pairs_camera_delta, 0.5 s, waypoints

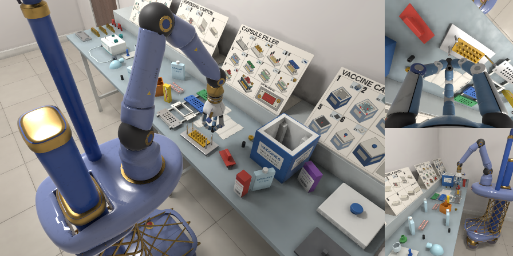R 90 -6 1130, 1 72 69, -68 -50 53, 9, tips 0 -12 145, 12 6 146, -10 6 145. Base. Camera 906, 0 -72 -69

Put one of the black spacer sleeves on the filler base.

position x=-2 y=+10 z=+2 rotation rx=-1.4 ry=-1.2 rz=+1.2 grip=+1 thumb thumb_x=+1 thumb_y=+19 thumb_z=-12 index index_x=-26 index_y=-16 index_z=-20 middle middle_x=+23 middle_y=-11 middle_z=-15 | base forward=+0 left=+0 turn_left=+0.0
